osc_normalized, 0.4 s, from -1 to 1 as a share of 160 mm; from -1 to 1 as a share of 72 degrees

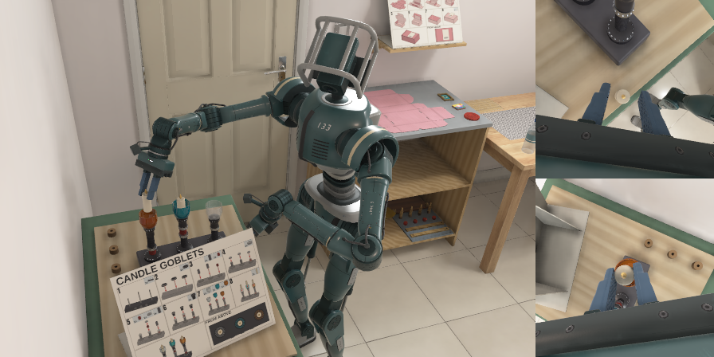R 673 -87 1150, 45 19 -87, 40 -92 1, 24. L 384 60 978, 21 -46 -86, -91 -41 0, 40. Base. Camera 1085 1216 2115, -45 -69 -56, -85 53 3

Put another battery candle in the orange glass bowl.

[0.012, 0.010, -0.154, 0.000, 0.002, 0.003, 0.74, 0.000, 0.000, 0.000, 0.000, 0.000, 0.000, 0.26, 0.000, 0.000, 0.000]
